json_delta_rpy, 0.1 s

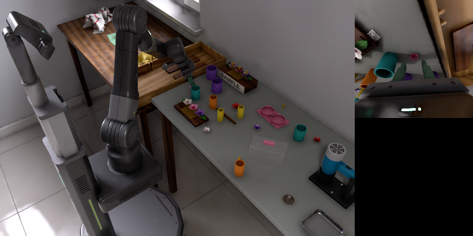R 546 177 46, 30 -14 -94, 41 91 0, 41. Base. Camera -240 -916 1068, 39 62 -69, 82 -57 -5

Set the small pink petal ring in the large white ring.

{"arm": {"position": {"x": 0.0, "y": -0.3, "z": -2.8}}}
